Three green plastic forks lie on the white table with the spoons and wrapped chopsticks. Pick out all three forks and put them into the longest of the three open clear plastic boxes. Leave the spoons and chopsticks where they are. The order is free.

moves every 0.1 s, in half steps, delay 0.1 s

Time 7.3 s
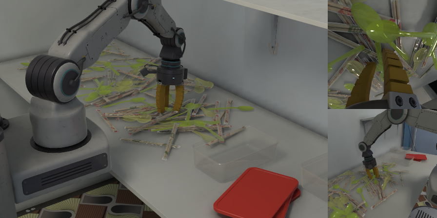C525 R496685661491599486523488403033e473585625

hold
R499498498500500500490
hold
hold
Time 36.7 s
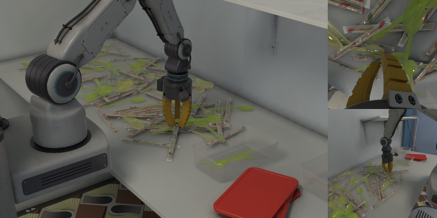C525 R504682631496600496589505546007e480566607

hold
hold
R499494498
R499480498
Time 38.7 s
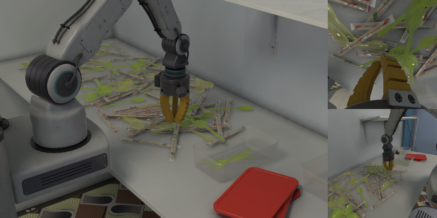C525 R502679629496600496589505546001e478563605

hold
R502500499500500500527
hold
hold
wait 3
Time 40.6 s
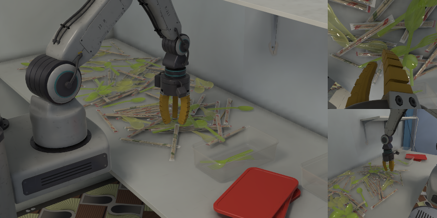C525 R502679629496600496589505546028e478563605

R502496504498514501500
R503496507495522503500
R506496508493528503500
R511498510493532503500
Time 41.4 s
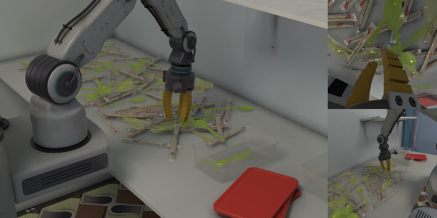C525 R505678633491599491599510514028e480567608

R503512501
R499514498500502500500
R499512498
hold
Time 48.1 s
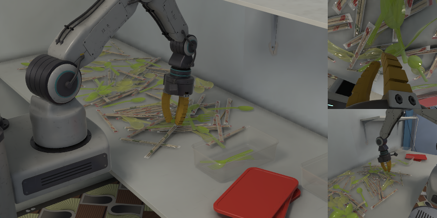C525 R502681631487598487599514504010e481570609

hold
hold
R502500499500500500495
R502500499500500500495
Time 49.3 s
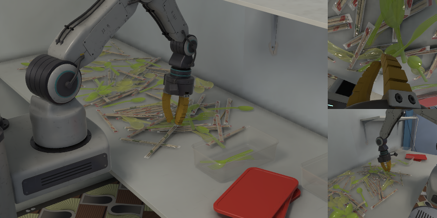C525 R502681632487598487599514504006e481570609

R501482497
R502472499502500499500
R500468500503500496500
R500468500503500496500
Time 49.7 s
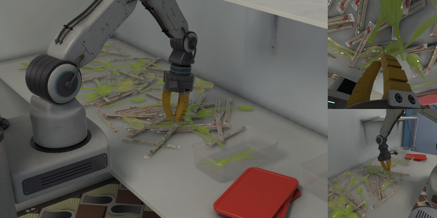C525 R502677632488598487599513504006e479566607

R500472500503500496500
R501484497
R501494497
hold
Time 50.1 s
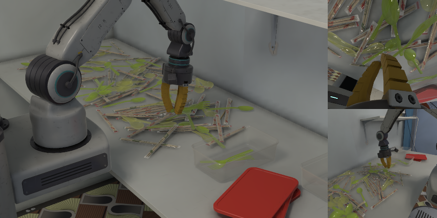C525 R502672632490599489599511504006e477563606

hold
R509494482502498499500
R521486464503498501500
R530480442504496500500
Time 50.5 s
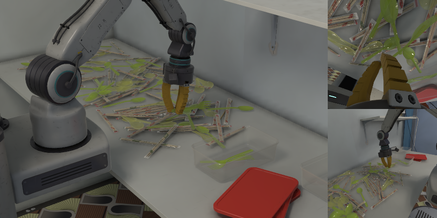C525 R504671629490599490599511505006e478562605

R537478428504494500500
R541478419504494500500
R545482417504492500500
R544488415506492499500
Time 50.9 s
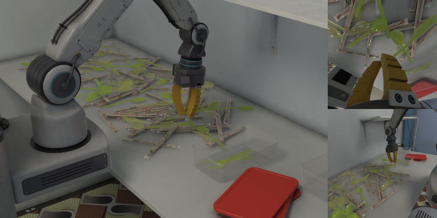C525 R512667614490599493599511509006e481557594

R544494415506492499500
R545498417504492498500
R545502417504494498500
R545504417505494497500
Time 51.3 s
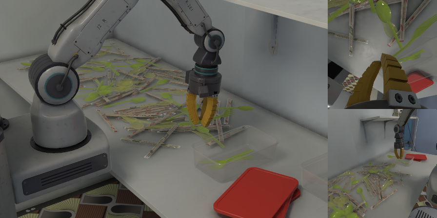C525 R522666595491600496598510516006e486555582

R543508418503492496500
R537524432503494496500
R528544451501496497500
R515556475
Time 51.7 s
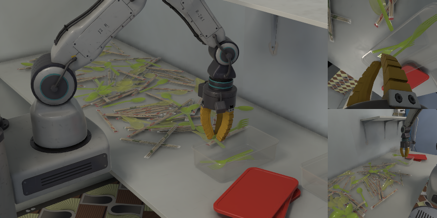C525 R530669579493600499598507520006e491557571

R506556493
R501546502
R499534503500500500500
R498526501
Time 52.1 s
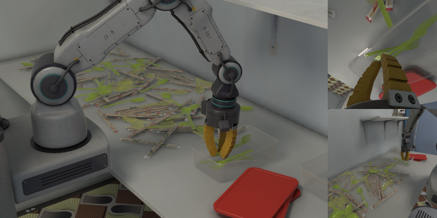C525 R532680577493600499597507521006e498565570

R500520500
R500512500
R500504500
hold
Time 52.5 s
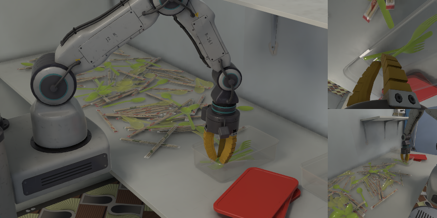C525 R532684577493600499597507521006e500568571

hold
hold
R500500500500500500514
hold
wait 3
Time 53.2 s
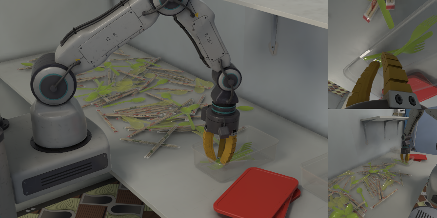C525 R532684577493600499597507521019e500568571

hold
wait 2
R500476500
R500452500
R497434499
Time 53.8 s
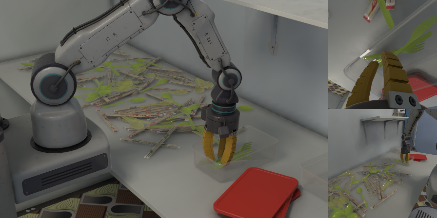C525 R532682577493600499597507521021e499567571

R490430502500498500500
R465440514501492502500
R434460529499488503500
R413482541499484503500
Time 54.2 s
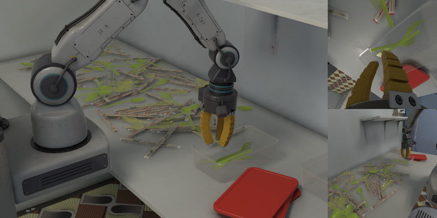C525 R528668578493600499597507524021e491557570

R406496544500482504500
R403508543498480505500
R405514542497480504500
R405520542497482504500
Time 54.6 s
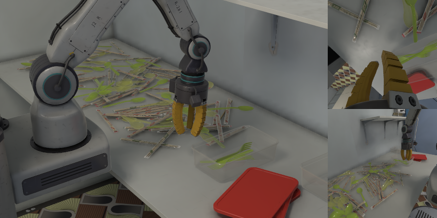C525 R509667587491600497593509536021e481550577

R406524540497482504500
R410532538497482504500
R413536536496482502500
R426542530496484502500
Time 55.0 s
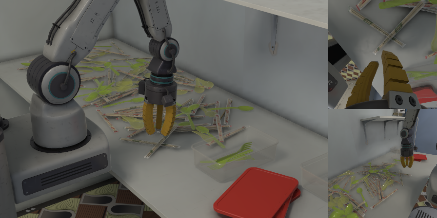C525 R488672597490599493587512548021e475549588

R444546522498488501500
R473548508498494501500
R496542497
R509530491
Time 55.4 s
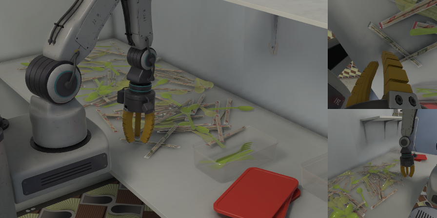C525 R474681603490599490582514555021e473556601

R515520489
R518510487503500501500
R519502484
R518500483
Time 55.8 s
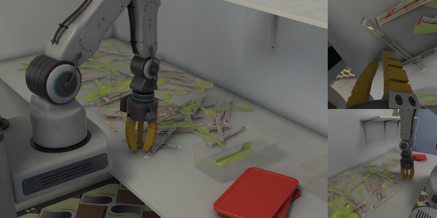C525 R477686601490599490582514556021e478560602

R519500484
R522500485501500502500
R522500485
R520500486
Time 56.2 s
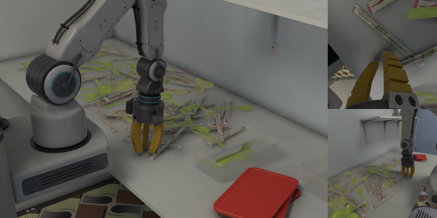C525 R481686597489599491582514556021e482560598

R519500489502500499500
hold
R504500498
hold
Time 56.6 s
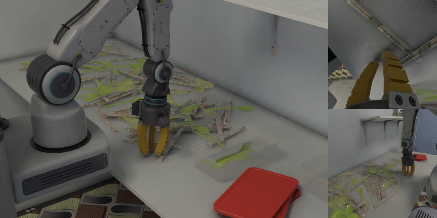C525 R485686595489599492582514556021e484560594

hold
hold
R496482502500500500529
R497462504
R502440504501500497500
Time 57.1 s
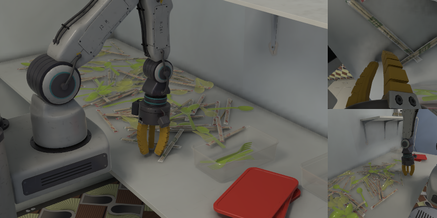C525 R485685595489599492582513556021e483559594

R510428502503500496500
R518416500504500494500
R527412501506500493500
R536412501506500493500
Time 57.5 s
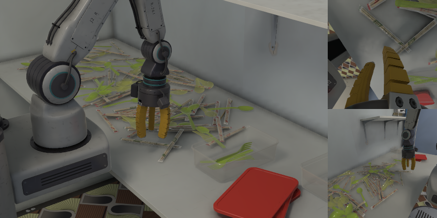C525 R486670596492600494582510556047e473547587

R541416498506500493500
R542422496504500494500
R539432497504500494500
R530450499
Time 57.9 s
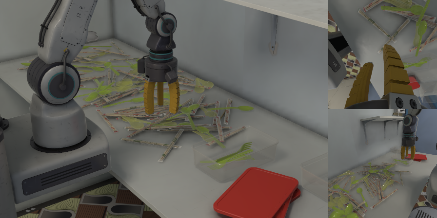C525 R494652596497600498583503556052e462538576

R522466499501500497500
R511484499
R504494498
hold
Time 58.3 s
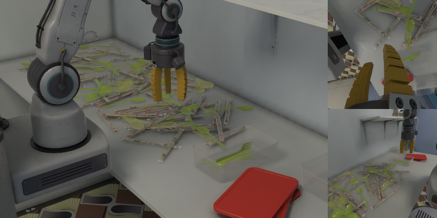C525 R499644596500600500583500556052e458536573

hold
hold
hold
hold
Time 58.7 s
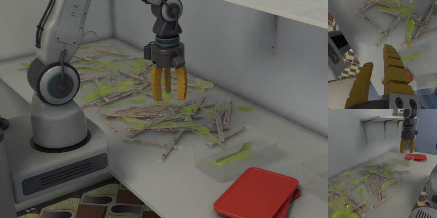C525 R499643595500600500583500556052e458536573

hold
hold
hold
hold
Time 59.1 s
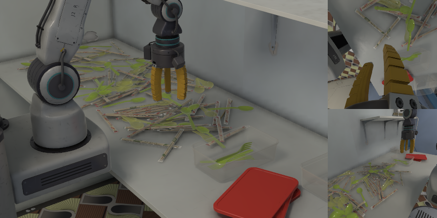C525 R499643595500600500583500556052e458536573

done
